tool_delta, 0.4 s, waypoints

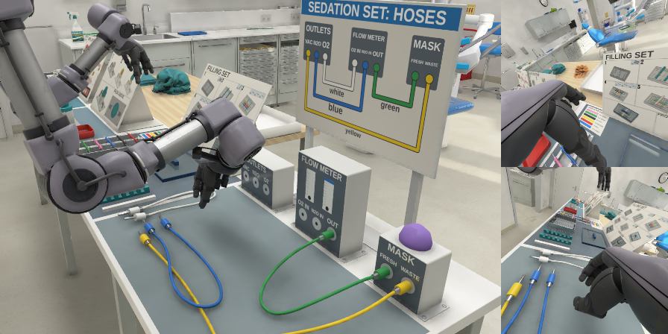R -113 473 918, -30 95 -2, -25 -6 97, 28, tips 15 25 124, 22 68 125, 5 69 125, -11 40 66, -27 38 59. L -341 289 1412, 23 97 4, -7 6 -100, 96, tips 15 12 123, 26 -105 124, 5 -106 125, -16 -106 122, -40 -102 103. Base. Camera 1430, 0 39 92, 100 0 0

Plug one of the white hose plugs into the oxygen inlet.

R501500501500500500501t500500500i500500501m500500500r500500500l500500499 L499501500 B462493596
